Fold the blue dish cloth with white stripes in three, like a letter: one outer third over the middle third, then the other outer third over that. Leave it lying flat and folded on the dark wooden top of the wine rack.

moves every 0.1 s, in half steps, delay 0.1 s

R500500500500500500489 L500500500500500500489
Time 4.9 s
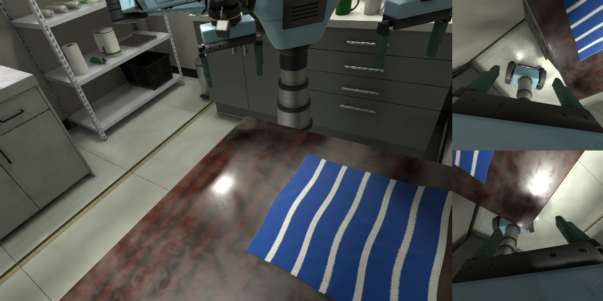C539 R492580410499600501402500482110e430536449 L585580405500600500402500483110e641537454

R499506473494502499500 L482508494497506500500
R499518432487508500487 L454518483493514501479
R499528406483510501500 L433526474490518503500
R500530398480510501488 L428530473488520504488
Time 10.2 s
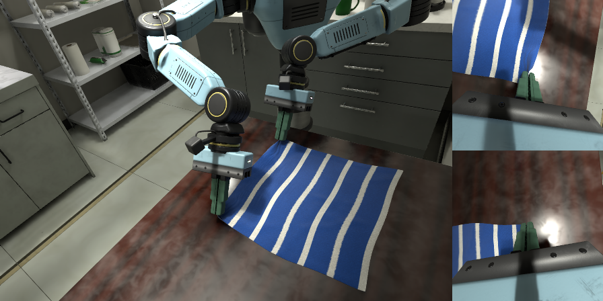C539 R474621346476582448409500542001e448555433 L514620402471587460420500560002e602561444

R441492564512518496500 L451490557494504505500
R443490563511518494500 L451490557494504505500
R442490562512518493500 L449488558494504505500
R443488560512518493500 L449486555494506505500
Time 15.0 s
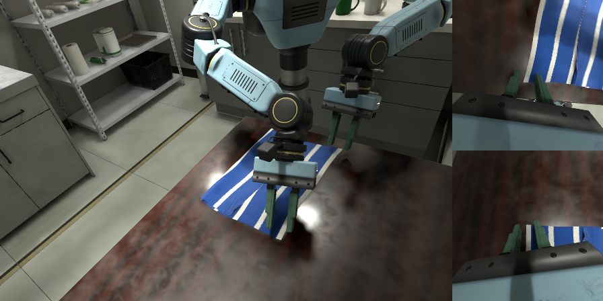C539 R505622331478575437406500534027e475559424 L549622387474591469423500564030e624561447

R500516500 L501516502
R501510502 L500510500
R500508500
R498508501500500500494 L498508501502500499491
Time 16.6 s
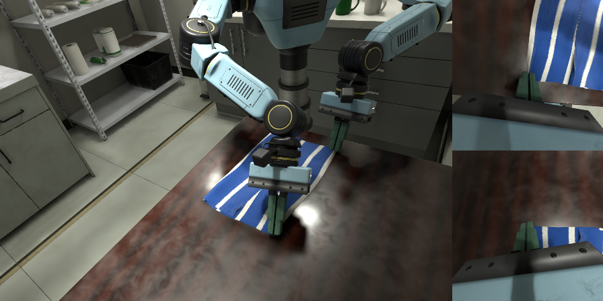C539 R503624332478574437406501534002e473560424 L547624389474591469423500564002e623563447

hold
R489466506 L492468506
R480432513501502502500 L483434514
R469424519504506499500 L471428521
R463438527508510497500 L463442527
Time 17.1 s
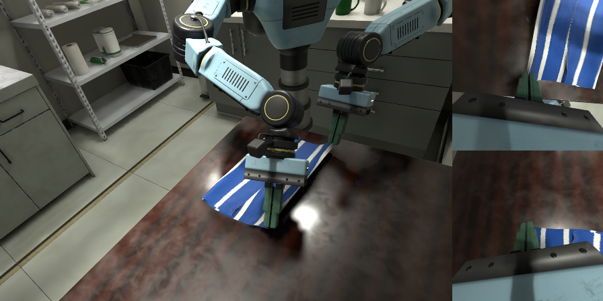C539 R501617333477574437406500534002e469556425 L545617390474591469424500564002e623559446

R454454532512512496500 L454456529
R445468536513514494500 L448466534
R438480541513516494500 L443478540
R438492541512516496500 L441492542
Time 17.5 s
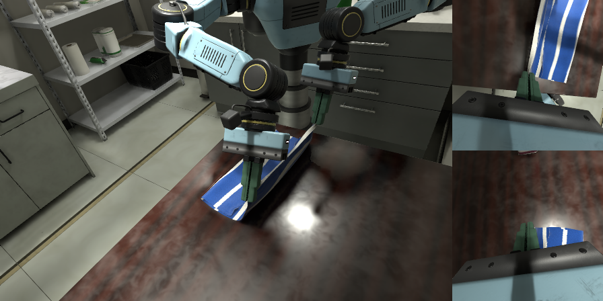C539 R491607341475580445409500542002e459549428 L536607397474591469424500564002e618553445

R440508540513516494500 L441508539
R441522539512516493500 L443520538
R445536536512516493500 L447534537
R452548533514518492500 L455544533
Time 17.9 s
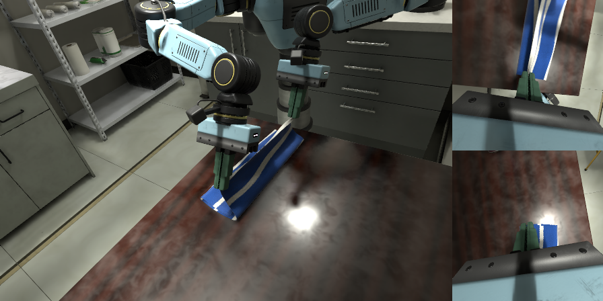C539 R478608350473585456415500553002e449548433 L523608406474592469423500564002e609552444

R464560526514518492500 L466556525
R475564517511516491500 L477558516
R486542508506510495500 L489538509
L497512502
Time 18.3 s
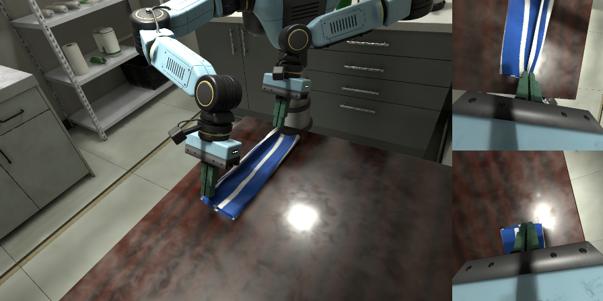C539 R470620356474591468422500563002e445553435 L515619411474592469424500564002e602558444

hold
hold
hold
R500502500500500500512 L500502500500500500512
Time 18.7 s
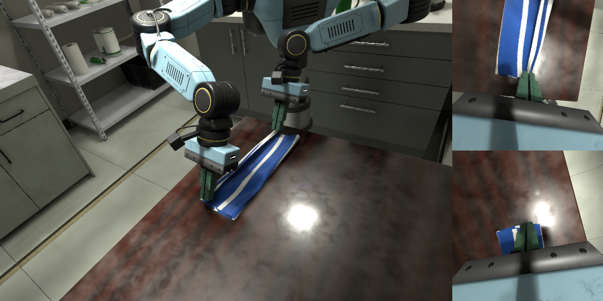C539 R469622356474591469423500564002e445554435 L515621412474591469424500564002e602559444

R498502501500500500524 L498502501500500500524
R497500502 L497500502
R497498502500500500513 L497498502500500500512
R497494502 L497494502
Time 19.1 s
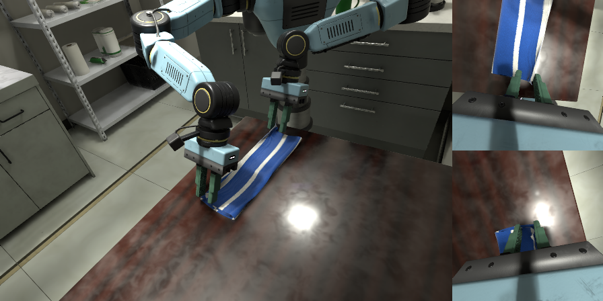C539 R469622356474591469423500564030e445554435 L514621412474591469424500564030e601559444

R497486502500500500523 L497484502500500500524
R500456503 L498456501
R503426508500500500535e491464507 L500428503500500500535
R510416513e490458510 L502416503
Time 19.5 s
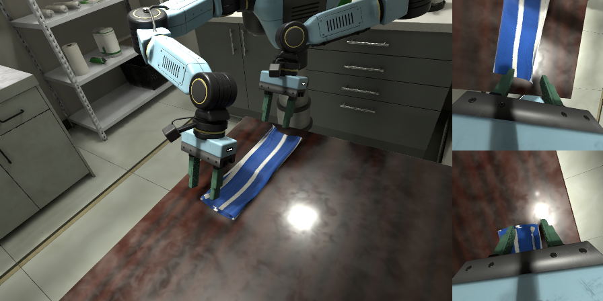C539 R468615357474591469423500564060e443552436 L514614412474591469424500564061e601557444

R514416517500500500539 L504416505500500500539
R520420525 L505420506
R525424531500500500516 L506424508500500500517
R532432541 L507432509
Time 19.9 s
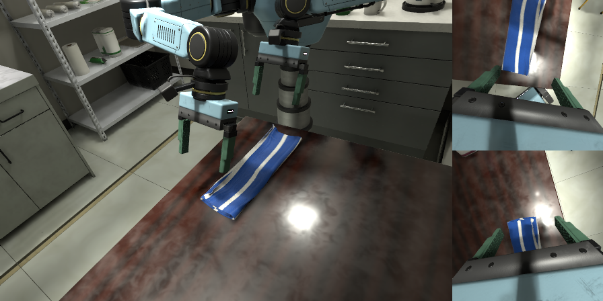C539 R472597362474591468423500564110e441544438 L515596414474591469424500564110e603547444

R534442542 L507442509
R521468527 L505466506
hold
hold
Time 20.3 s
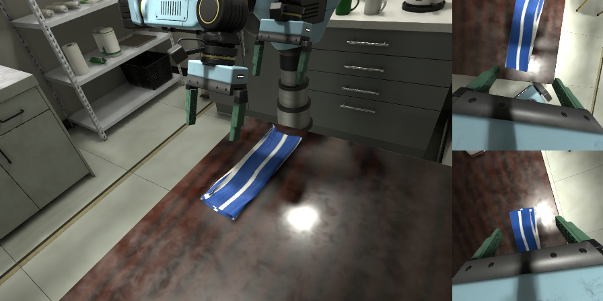C539 R478586369474591468423500564110e440539440 L516586416474591469424500565110e605540445

hold
hold
hold
R500500500
